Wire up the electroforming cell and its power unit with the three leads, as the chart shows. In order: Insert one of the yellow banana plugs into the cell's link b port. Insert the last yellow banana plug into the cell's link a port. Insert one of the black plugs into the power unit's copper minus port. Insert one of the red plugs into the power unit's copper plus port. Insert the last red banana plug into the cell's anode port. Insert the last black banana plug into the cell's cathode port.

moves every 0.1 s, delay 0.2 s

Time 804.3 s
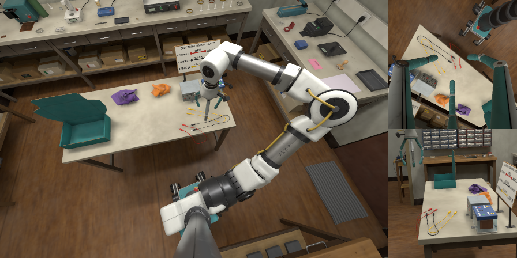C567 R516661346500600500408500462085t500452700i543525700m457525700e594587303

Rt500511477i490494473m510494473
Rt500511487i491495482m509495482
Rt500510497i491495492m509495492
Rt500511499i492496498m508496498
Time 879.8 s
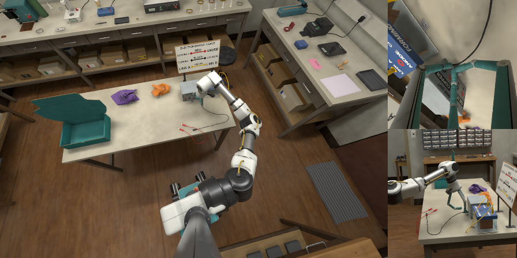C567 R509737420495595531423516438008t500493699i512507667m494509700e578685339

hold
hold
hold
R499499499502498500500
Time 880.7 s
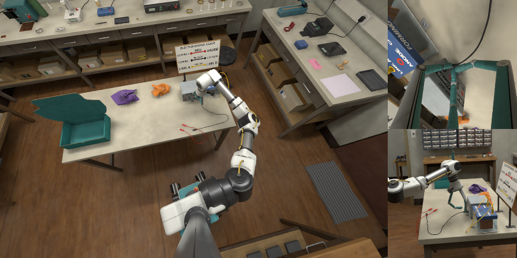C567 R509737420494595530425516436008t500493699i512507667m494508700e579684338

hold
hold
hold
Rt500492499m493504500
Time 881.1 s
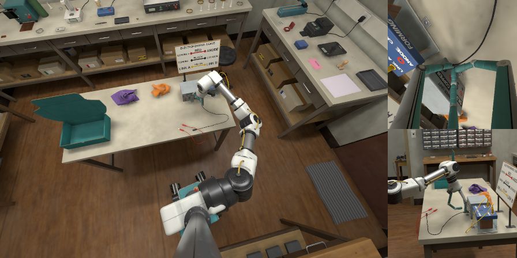C567 R510737420493594533427518435008t500493699i512507667m494508700e580685338

Rt500494498m491506500
Rt500494497m491506499
Rt500494500m496501500
Rt500497502m501496500
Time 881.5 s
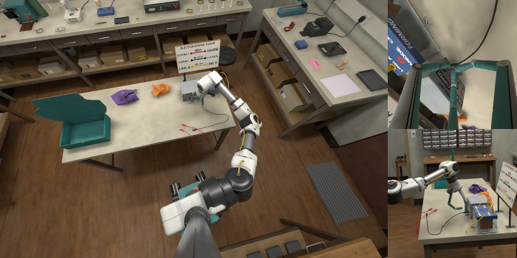C567 R510737420493594533427518434018t500487697i512507667m486513700e580685337

Rm502495500
Rt500502501
Rm501498500
Rm500499500
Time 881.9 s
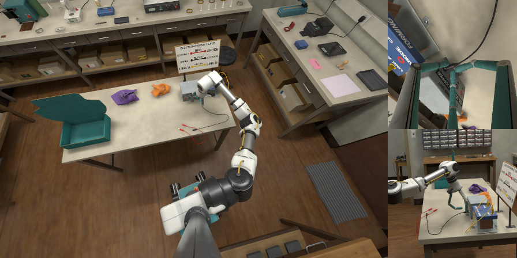C567 R510737420493594533427518434017t500485699i512507667m487508699e580685337

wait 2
R500500495
R501501492
R502502489
R502502489
R501501491
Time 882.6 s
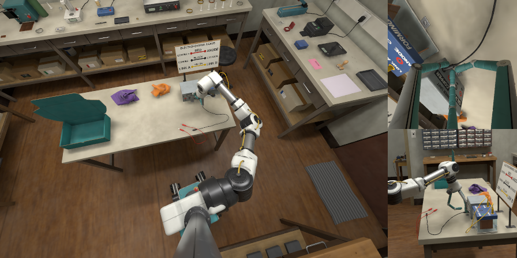C567 R510737419493594533427518434017t500485699i512507667m487508699e581685337

hold
hold
R500499498
hold
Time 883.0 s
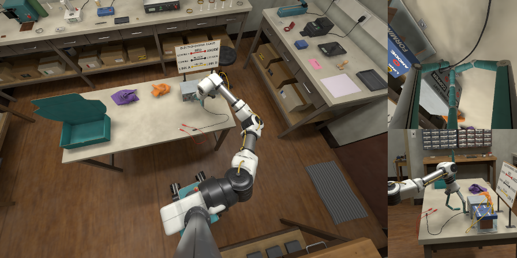C567 R510738416493594533427518434017t500485699i512507667m487508699e583686336

hold
Rt500509500m508495500
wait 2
Rt500505500m506496499
Rt500507499m508493498
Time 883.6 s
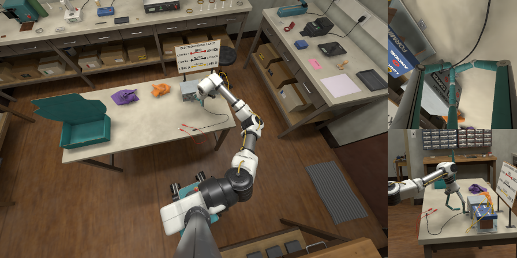C567 R510738416493594533427518434009t500491700i512507667m492506700e583686336

Rt500509499m510491497
Rt500510497m512489495
Rt500511496m513487493
Rt500511494m513486492
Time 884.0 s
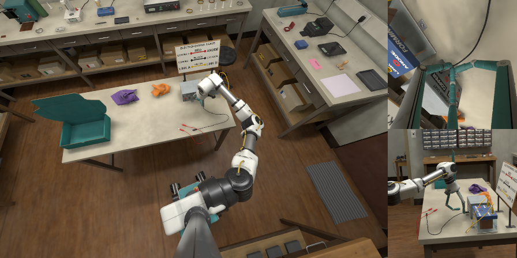C567 R510738417493594533427518434007t500493701i512507667m493505701e583686336

hold
hold
R499498501
R498498504
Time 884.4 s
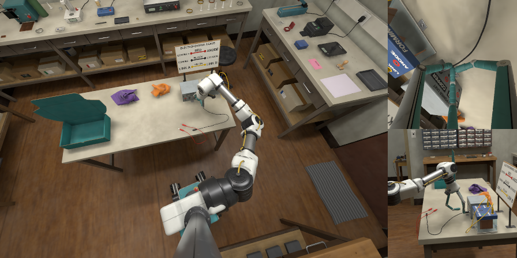C567 R510738417493594533427518434006t500494699i512507667m494505700e583686336

R497497507
R497496509t500499501m501497499
R496495511t500498502m502494498
R495495512t500495503m503490497
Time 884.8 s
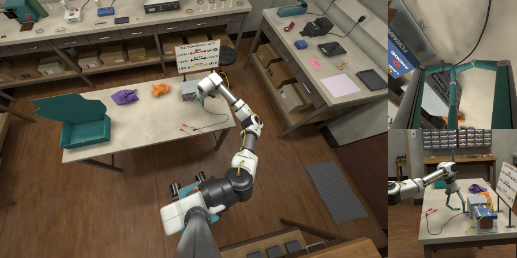C567 R510738418494594532427517434006t500496698i512507667m493507700e581685337

Rt500494504m503484496
Rt500492504m504479495
Rt500490503m505477494
hold
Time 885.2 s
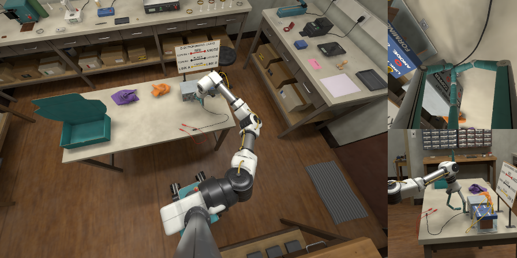C566 R510738419494595531427517434006t500495700i512507667m494508700e580685339

hold
hold
hold
R498499507502500501500t500507497m501499499
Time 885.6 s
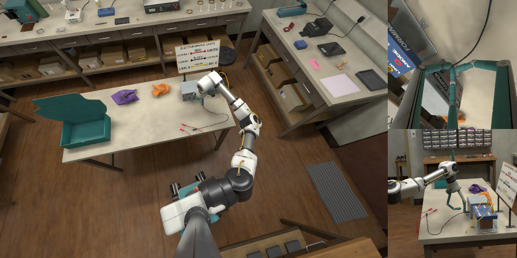C566 R510737420494595532427517434008t500490701i512507667m494504700e580685339

R498499508t500511496
R497498509t500512495m501497499
R495498508t500509498m501490499
Rt500505500m502483499
